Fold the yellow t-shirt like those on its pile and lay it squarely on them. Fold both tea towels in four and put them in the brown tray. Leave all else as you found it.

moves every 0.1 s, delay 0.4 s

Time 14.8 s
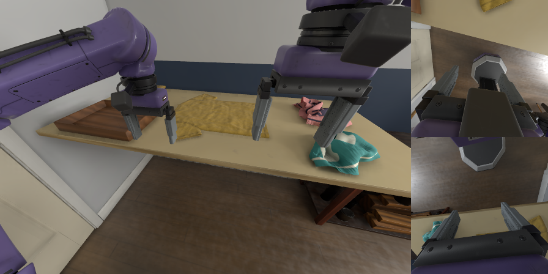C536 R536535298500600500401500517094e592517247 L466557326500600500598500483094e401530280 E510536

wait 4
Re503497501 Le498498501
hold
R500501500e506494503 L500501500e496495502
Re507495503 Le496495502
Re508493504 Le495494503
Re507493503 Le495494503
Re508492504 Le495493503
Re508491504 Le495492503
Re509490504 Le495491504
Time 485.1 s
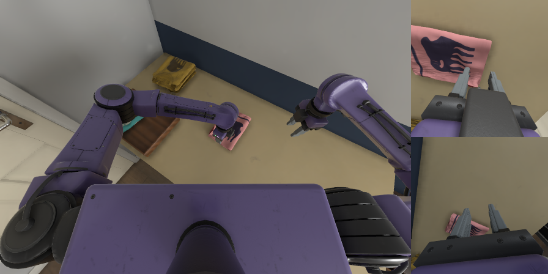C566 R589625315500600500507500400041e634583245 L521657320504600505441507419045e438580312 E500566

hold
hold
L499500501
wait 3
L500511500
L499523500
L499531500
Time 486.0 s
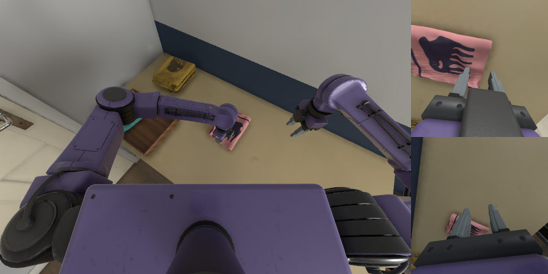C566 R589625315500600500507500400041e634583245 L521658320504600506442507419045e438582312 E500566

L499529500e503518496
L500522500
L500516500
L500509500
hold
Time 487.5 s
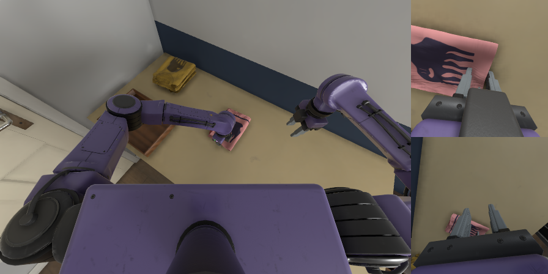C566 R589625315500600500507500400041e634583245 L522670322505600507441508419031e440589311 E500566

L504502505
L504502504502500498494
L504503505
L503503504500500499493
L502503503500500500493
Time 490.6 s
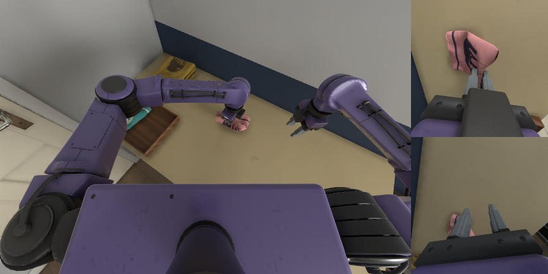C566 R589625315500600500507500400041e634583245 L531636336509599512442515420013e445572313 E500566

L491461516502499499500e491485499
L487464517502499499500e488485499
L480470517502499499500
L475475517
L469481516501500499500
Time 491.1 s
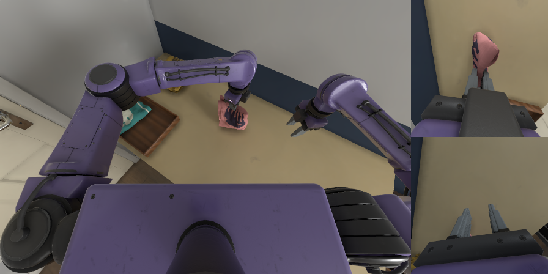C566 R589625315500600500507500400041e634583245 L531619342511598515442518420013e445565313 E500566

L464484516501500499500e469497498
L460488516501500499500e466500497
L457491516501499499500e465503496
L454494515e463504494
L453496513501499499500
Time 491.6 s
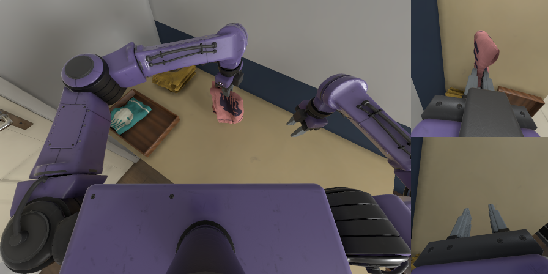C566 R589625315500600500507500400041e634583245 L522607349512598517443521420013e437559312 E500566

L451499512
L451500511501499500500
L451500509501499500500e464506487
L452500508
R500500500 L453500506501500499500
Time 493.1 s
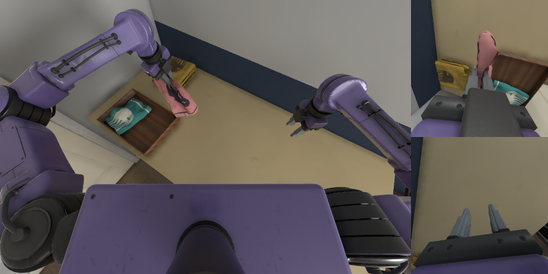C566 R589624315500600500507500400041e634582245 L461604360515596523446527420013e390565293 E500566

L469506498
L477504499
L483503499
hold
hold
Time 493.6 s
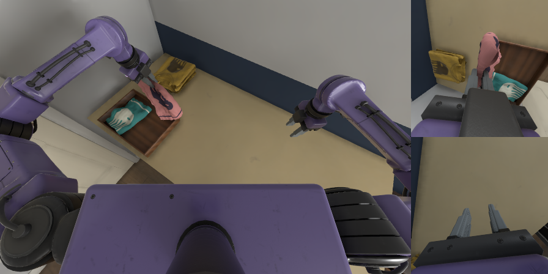C566 R589626315500600500507500400041e634583245 L445607359516596524446529421013e382568285 E500566

L499500500
hold
hold
hold
hold
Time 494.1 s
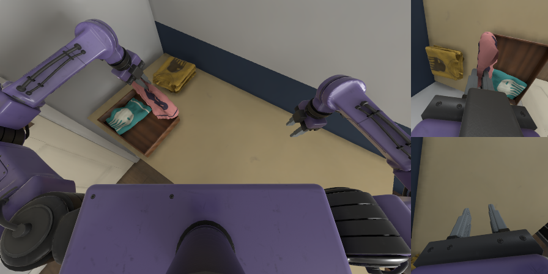C566 R589625315500600500507500400041e634583245 L439608359516596524446529421013e379569281 E500566

hold
hold
hold
hold
hold
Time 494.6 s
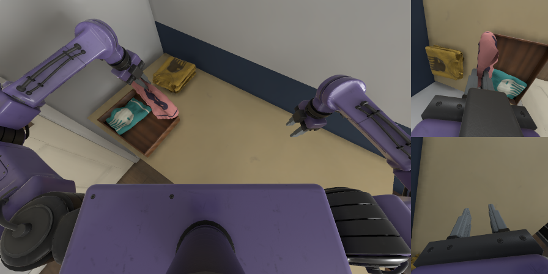C566 R589625315500600500507500400041e634583245 L439608359516596524446529421013e379569281 E500566

hold
hold
hold
hold
hold
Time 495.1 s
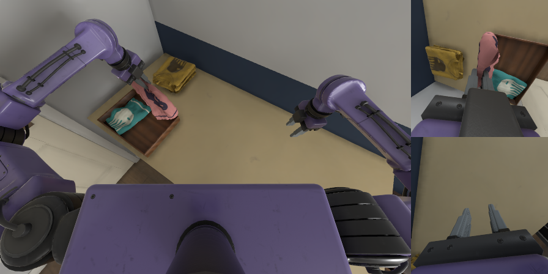C566 R589625315500600500507500400041e634583245 L439608359516596524446529421013e379569281 E500566

L503496506
L506492512501500499500
L510488521
L513487527502500499500
L516489532503500499500e520500524
L518495535503500499500
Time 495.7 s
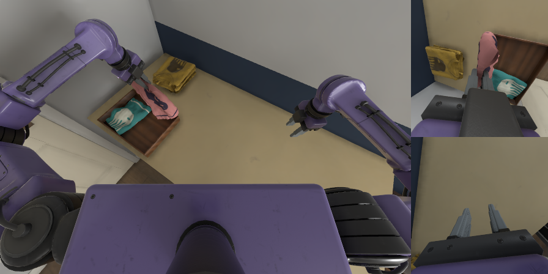C566 R589625315500600500507500400041e634583245 L439608359516596524446529421013e379569281 E500566

L519503534503500498500
L517510531503500498500
L512520521503500498500
L506528511503500499500
L497533497503500499500e491517491
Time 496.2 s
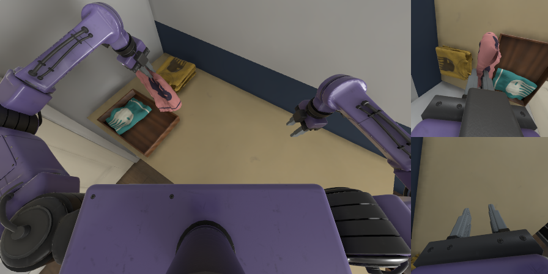C566 R589625315500600500507500400041e634582245 L446603372518595526447532422013e389567292 E500566

L491534487e484517484
L485530479501499498500e479516478
L483524475
L482517472501500499500
L481513470
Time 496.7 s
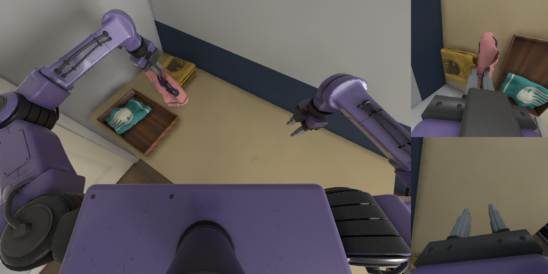C566 R589625315500600500507500400041e634582245 L449611379520593530447536423013e391570294 E500566

L482509472
L485505476500500499500
L489502482
L492501487
L495501493
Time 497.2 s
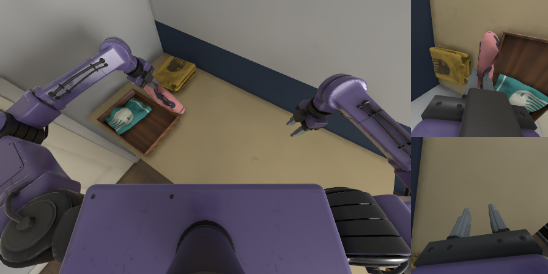C566 R589625315500600500507500400041e634583245 L443621369521592532448538424013e381575283 E500566

hold
hold
hold
hold
L494501496
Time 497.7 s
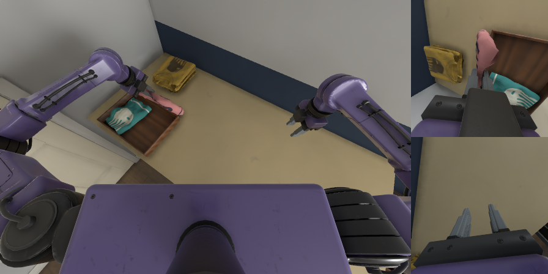C566 R589625315500600500507500400041e634583245 L438623361522592532449539424013e376574276 E500566

L488503491501500500500
L481505486
L477507482501500499500
L476510480501500499500
L477513479
L480516479
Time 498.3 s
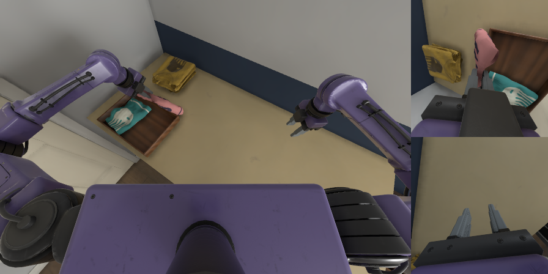C566 R589625315500600500507500400041e634583245 L434624358522592533449539424013e374574272 E500566

L483519479501500499500
L485521479
L486523478
L487525478
L488525479
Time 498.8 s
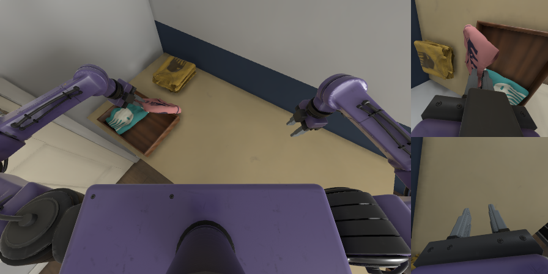C566 R589625315500600500507500400041e634583245 L426629351523591534449541424013e370573262 E500566

L489526479
L488525480
L488526480500500500500
L489525481
L490522484
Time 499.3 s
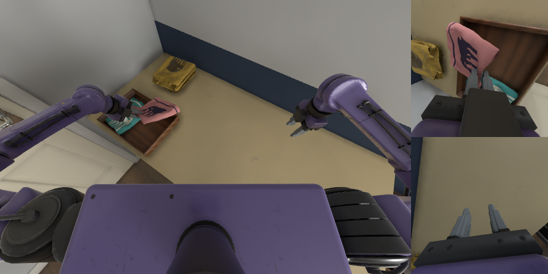C566 R589625315500600500507500400041e634583245 L420640341524591535449542425013e368572250 E500566

L492518487
L494513491
L495510492500500500500
L497506495
hold
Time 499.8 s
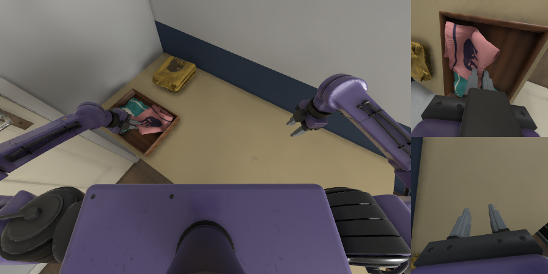C566 R589625315500600500507500400041e634583245 L415650334524591535449542425013e367571245 E500566

hold
hold
L503494504499500501500
L506487509497500502500
L510479514495500503500
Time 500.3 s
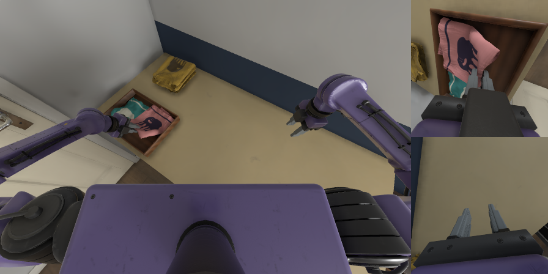C566 R589625315500600500507500400041e634583245 L414653331524591535449542425013e367571243 E500566

L512475517493500504500
L514472518493500505500
L514470519492500506500
L514469518492500506500
L514468517492500506500e509506534
L514467516491500506500
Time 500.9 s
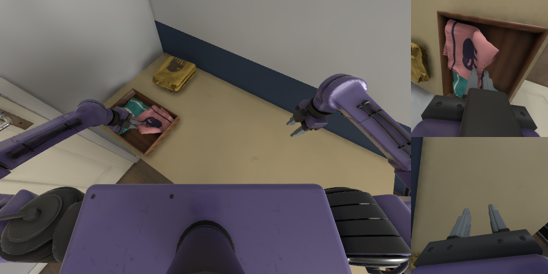C566 R589625315500600500507500400041e634583245 L417647335521593531448537423013e367572247 E500566

L514466514490500507500
L513465513488500508500
L511464510488501508500
L508464506488501508500
L505464502488501509500
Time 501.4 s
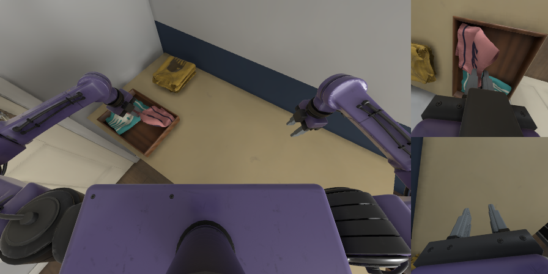C566 R589625315500600500507500400041e634583245 L423633343512598518446521419013e371574265 E500566

L502464498487500509500
L499464495487500509500
L497468493489500508500
L496474493491500507500e510485512
L497481493493500505500
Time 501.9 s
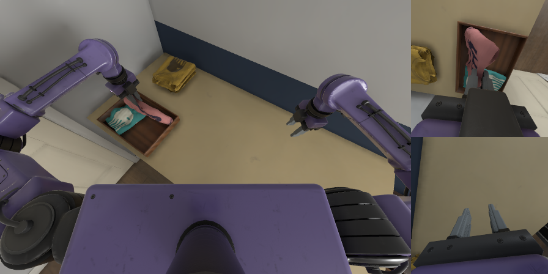C566 R589625315500600500507500400041e634583245 L427617346500600500444500417013e378569280 E500566

L497486495494500504500
L498492497
L499496499
hold
hold
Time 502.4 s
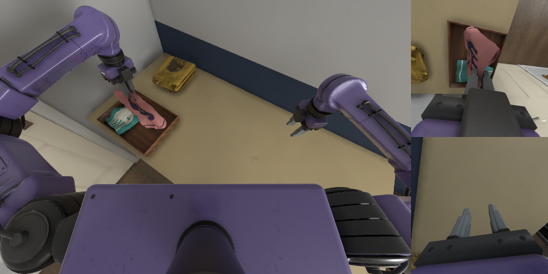C566 R589625315500600500507500400041e634582245 L426606344491599486445484418013e382563284 E500566

hold
hold
hold
L500500499
hold
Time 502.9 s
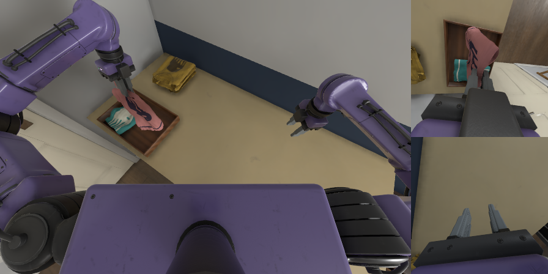C566 R589624315500600500507500400041e634582245 L426604343489598483445480419013e383561285 E500566

hold
L500500500
hold
hold
hold
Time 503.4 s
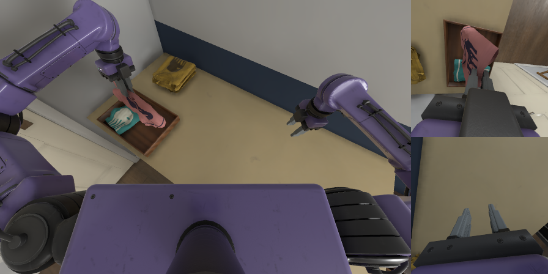C566 R589624315500600500507500400041e634582245 L426604343489598483445480419013e383561285 E500566

hold
hold
hold
hold
hold
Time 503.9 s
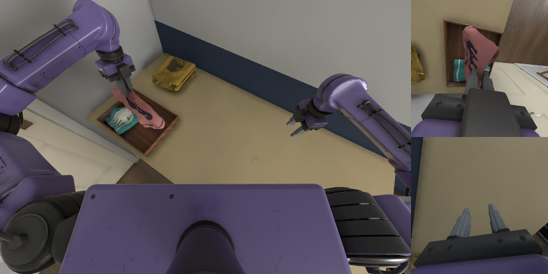C566 R589625315500600500507500400041e634582245 L426604343489598483445480419013e383561285 E500566

hold
hold
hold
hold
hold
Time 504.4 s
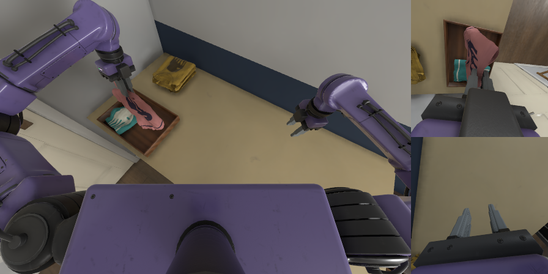C566 R589624315500600500507500400041e634582245 L426604343489598483445480419013e383561285 E500566

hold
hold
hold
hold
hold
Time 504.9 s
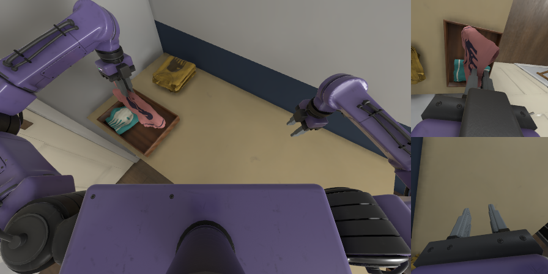C566 R589624315500600500507500400041e634582245 L426604343489598483445480419013e383561285 E500566

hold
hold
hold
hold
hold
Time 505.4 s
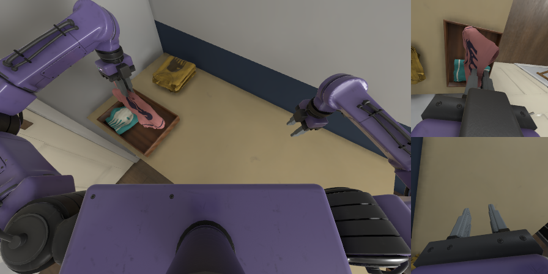C566 R589624315500600500507500400041e634582245 L426604343489598483445480419013e383561285 E500566

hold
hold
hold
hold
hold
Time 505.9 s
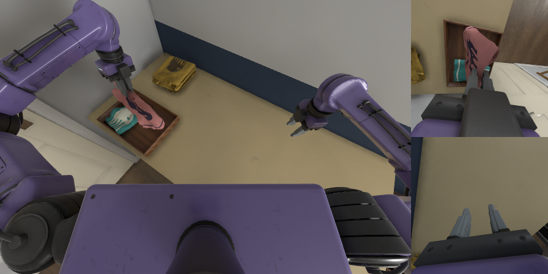C566 R589624315500600500507500400041e634582245 L426604343489598483445480419013e383561285 E500566

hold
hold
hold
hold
L499500499
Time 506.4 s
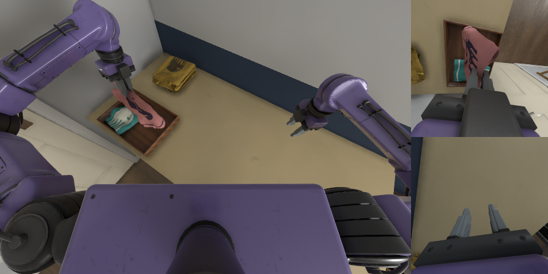C566 R589624315500600500507500400041e634582245 L426604343489598483445480419013e383561285 E500566

L495500494
L490500489499501500500
L484500482
L479500477498502501500
L476500473498503502500
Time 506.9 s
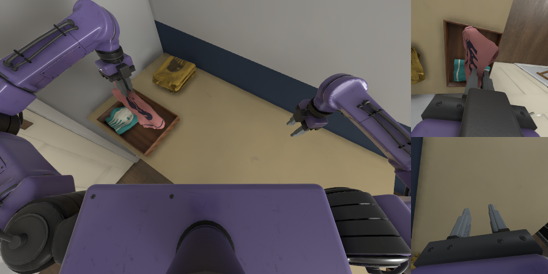C566 R589625315500600500507500400041e634582245 L425604343489598483445480419013e382561285 E500566

L474499471497503502500
L474497469497503501500
L472496467497503501500
L471495465498503501500
L469494462498502502500
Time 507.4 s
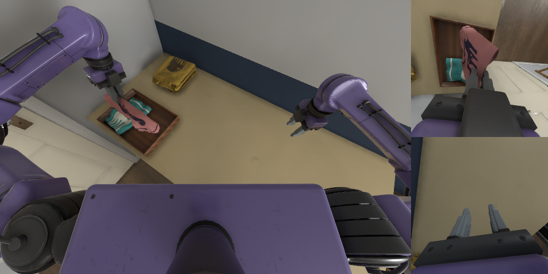C566 R589624315500600500507500400041e634582245 L418604334487598482443478421013e378561278 E500566

L469494461498502502500
L470495462498502502500
L477497471498502501500
L484500480498501501500
L490501487
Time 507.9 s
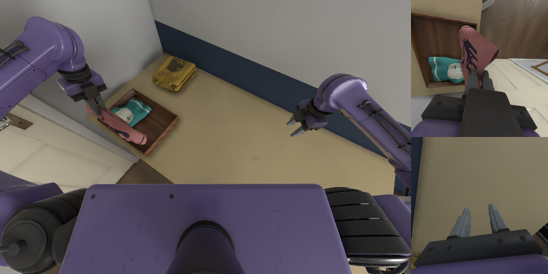C566 R589625315500600500507500400041e634582245 L406602319485597480441475424013e371563262 E500566

L492502490
L492502490499501500500
L491503489
L490508488499501501500e499503486
Re501499499 L490515488498501502500e499499484
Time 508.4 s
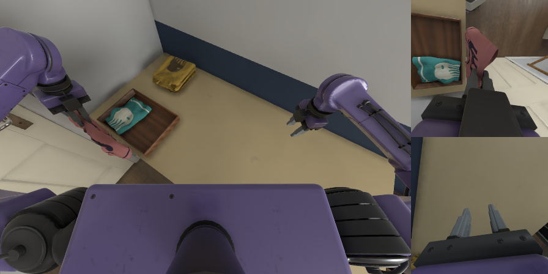C566 R589624315500600500507500400041e634582245 L397601309483596479439472425013e367566249 E500566

L494524494498501503500
L500532501498501502500
L507535510498501502500
L513533517
L517528521499500502500e503503530
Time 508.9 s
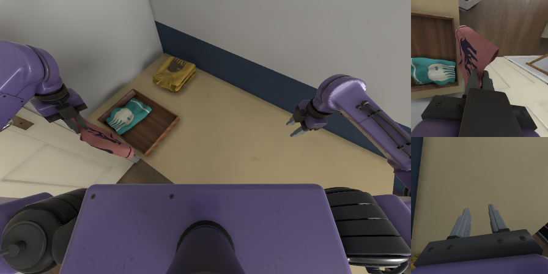C566 R589625315500600500507500400041e634583245 L393606304482596477439471427013e367569244 E500566

Re500502500 L520522525499500501500e505505535
L522516527499500501500e508506539
L523511529
L522507526500500501500
L519503523
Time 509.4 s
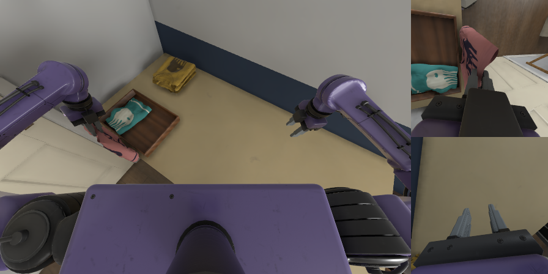C566 R589625315500600500507500400041e634582245 L397619309479594474439467428013e367568249 E500566

L514501517500500501500
L510500512
hold
L502500502
hold
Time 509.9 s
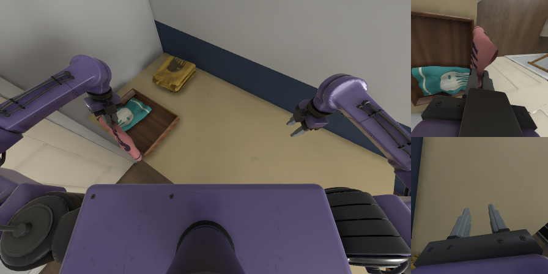C566 R589625315500600500507500400041e634583245 L407623321477594473440465429013e372570267 E500566

L500500500
hold
hold
hold
hold
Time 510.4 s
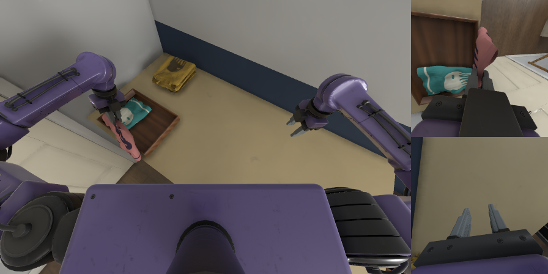C566 R589625315500600500507500400041e634583245 L408623323477594473440465429013e373570269 E500566

hold
L504502505
L508504511
L513507518499500501500
L516509522
L518511523499500501500
L518513523e517511526
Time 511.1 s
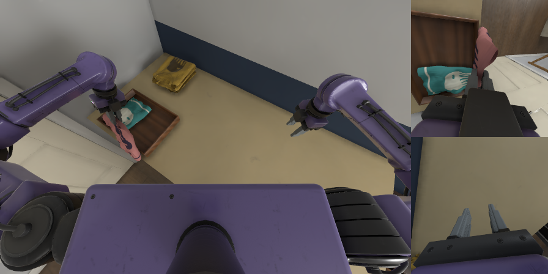C566 R589625315500600500507500400041e634583245 L409623324477593473440465429013e374570271 E500566

L516516521499500501500e517513524
L516519520e517513522
L515522519
L515523519
L514524518
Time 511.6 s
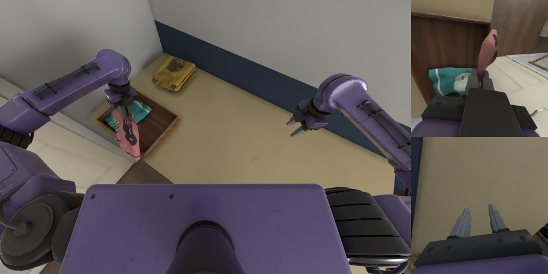C566 R589625315500600500507500400041e634583245 L416629334476593471440462429013e380573282 E500566

L513524517
L513524516
L513525516
L513525516
L513525515e518518511
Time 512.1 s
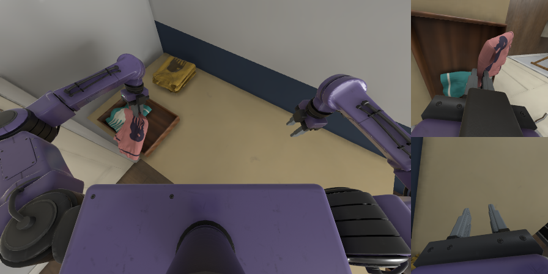C566 R589625315500600500507500400041e634583245 L422638341475592470440461430013e386577289 E500566

L511521514
L509518511502500499500
L507513509
L505509506
L503505503
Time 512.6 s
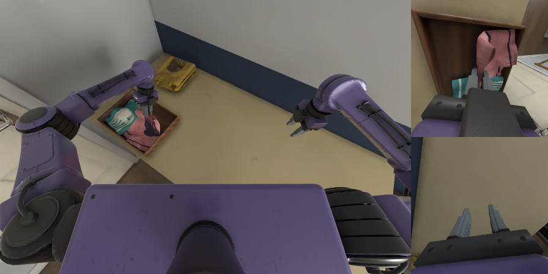C566 R589625315500600500507500400041e634583245 L428649349476592470440461430013e396585296 E500566

hold
hold
hold
L502501503
L504502506500501500500
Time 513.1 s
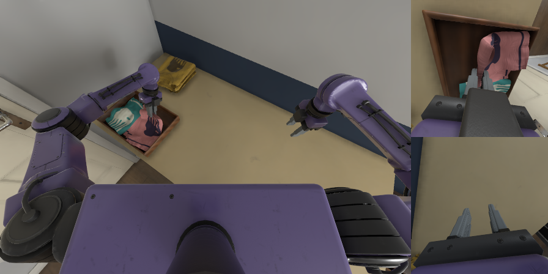C566 R589625315500600500507500400041e634583245 L430653351476593472440463429013e398587297 E500566

L507504511
L508506514501502499500
L509508515502502498500
L509510515503502498500
L508512514503502498500
L506514513503501498500
L505515508503500498500e507511500
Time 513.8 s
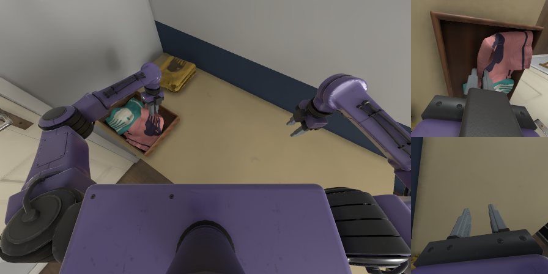C566 R589625315500600500507500400041e634583245 L432654354476593472439463430013e402588300 E500566

L502516503503499498500
L501514498503499498500
L499512495503498498500
L499508494502498498500
L498507495
